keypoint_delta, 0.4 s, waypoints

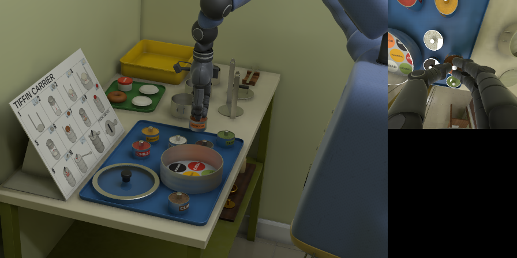R 70 898 1780, 0 100 0, 13 0 99, 0, tips 0 -12 176, 15 9 178, -15 10 178. Camera 1011, 3 47 88, 100 -6 0

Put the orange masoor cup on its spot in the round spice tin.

R477474433503499501502499501t500503499i500499499m500498499
